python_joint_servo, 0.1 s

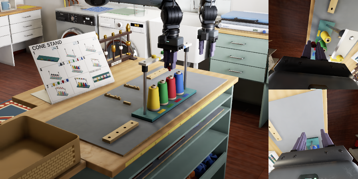R joints 62 77 -123 128 -39 -38 35, 183 -339 187, 0 0 -100, -100 0 0, 51. L joints 66 17 -120 139 -83 -43 125, 132 120 255, 0 -1 -100, 100 0 0, 19. Torso joints 712. Base. Camera -615 1397 742, 55 -75 -37, -81 -59 -1
right.servo_j([1.089, 1.335, -2.145, 2.227, -0.681, -0.658, 0.606])
right.gripper.move(0.051)
left.servo_j([1.149, 0.303, -2.100, 2.421, -1.455, -0.758, 2.179])
left.gripper.move(0.019)
torso.move(0.712)
base.move(0.000, 0.000, 0.000)

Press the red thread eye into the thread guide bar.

right.servo_j([1.088, 1.335, -2.146, 2.226, -0.678, -0.657, 0.604])
left.servo_j([1.311, 0.102, -2.089, 2.393, -1.380, -0.572, 2.301])
left.gripper.move(0.000)
